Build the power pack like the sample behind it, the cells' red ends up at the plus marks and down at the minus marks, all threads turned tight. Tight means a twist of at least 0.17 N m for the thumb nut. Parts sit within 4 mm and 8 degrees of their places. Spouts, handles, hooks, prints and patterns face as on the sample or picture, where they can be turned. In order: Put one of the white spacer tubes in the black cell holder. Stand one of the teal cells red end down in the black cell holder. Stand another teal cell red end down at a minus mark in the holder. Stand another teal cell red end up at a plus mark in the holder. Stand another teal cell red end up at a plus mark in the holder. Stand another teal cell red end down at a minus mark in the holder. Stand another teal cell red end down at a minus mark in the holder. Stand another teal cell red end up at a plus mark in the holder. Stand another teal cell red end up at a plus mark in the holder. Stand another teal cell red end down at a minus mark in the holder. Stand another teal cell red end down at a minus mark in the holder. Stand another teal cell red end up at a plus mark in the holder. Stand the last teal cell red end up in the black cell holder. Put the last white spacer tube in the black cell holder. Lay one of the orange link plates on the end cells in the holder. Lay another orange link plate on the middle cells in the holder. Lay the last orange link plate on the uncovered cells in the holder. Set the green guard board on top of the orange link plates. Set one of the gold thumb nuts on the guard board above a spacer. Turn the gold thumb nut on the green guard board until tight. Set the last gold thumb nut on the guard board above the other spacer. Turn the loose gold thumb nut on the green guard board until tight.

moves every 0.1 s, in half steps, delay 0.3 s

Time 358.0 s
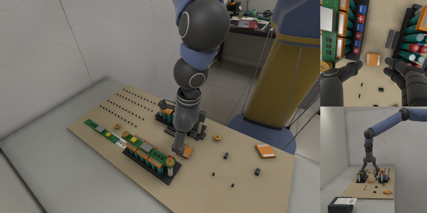C543 R514619334501600501546498589057t500459677i515539678m485539678e513487431

hold
R503496500
hold
hold
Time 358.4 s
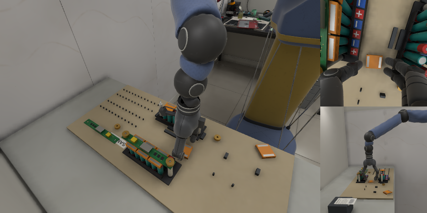C543 R514622334500600501546499589057t500459677i515539678m485539678e513488431

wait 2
R503500500t500501500i500499500
R503502500500502500500
R501508502
R501512502500502500500
R502516503
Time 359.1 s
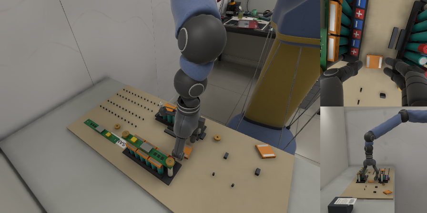C543 R514622334500600501546499589057t500459677i515539678m485539678e513488431

R504514502500502500500
R503508500
R503502500
hold
